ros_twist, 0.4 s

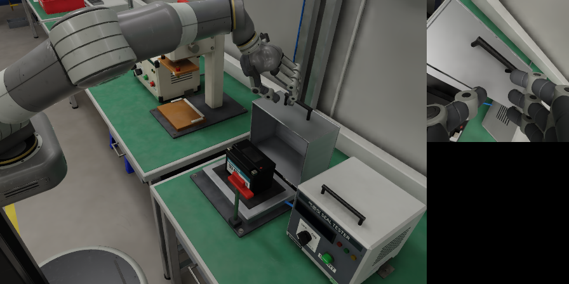R 757 -191 340, 52 -27 -81, 42 -75 52, 29, tips 0 -28 176, 30 25 178, 0 25 178, -30 25 178. Camera 152 -762 810, 42 65 -63, 84 -54 1

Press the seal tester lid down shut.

twist: {linear: {x: 0.078, y: -0.002, z: -0.002}, angular: {x: -0.36, y: 0.11, z: 1.12}}
gripper: {position: 0.029}
thumb: {thumb_x: 0.000, thumb_y: 0.000, thumb_z: 0.000}
index: {index_x: 0.000, index_y: 0.000, index_z: 0.000}
middle: {middle_x: 0.000, middle_y: 0.000, middle_z: 0.000}
ring: {ring_x: 0.000, ring_y: 0.000, ring_z: 0.000}
